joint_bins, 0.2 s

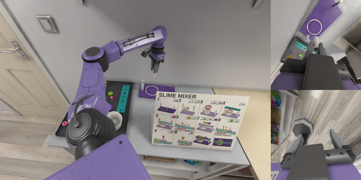R joints 170 -19 -34 129 44 -65 -31, 347 -376 265, 0 0 -100, 0 -100 0, 94. L joints 111 72 73 77 -45 -116 34, 514 518 226, 0 -1 -100, -16 -99 1, 21. Torso joints 715. Base. Head 58 46. Camera 93 68 672, 37 59 -72, 85 -53 0

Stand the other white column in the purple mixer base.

128 128 128 128 128 128 128 255 122 95 125 97 134 135 125 24 128 128 128 128 128 128
